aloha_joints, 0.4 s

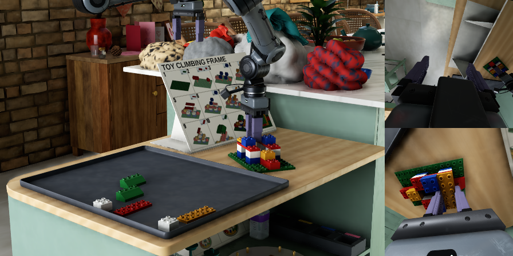R joints 24 32 -54 62 -51 -38 117, 406 -275 68, 0 0 -100, 48 88 0, 31. L joints 23 -6 -13 82 1 -106 13, 546 118 326, 0 0 -100, 0 -100 0, 94. Torso joints 682. Base. Camera -1076 -1389 540, 72 66 -24, 68 -74 0
[0.405, -0.097, -0.235, 1.426, 0.020, -1.842, 0.235, 1.00, 0.423, 0.551, -0.947, 1.084, -0.887, -0.669, 2.043, 0.33, 0.682, 0.000, 0.000, 0.000]

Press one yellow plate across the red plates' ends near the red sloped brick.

[0.404, -0.096, -0.234, 1.428, 0.019, -1.843, 0.234, 1.00, 0.421, 0.534, -0.959, 1.043, -0.851, -0.653, 2.012, 0.22, 0.682, 0.000, 0.000, 0.000]
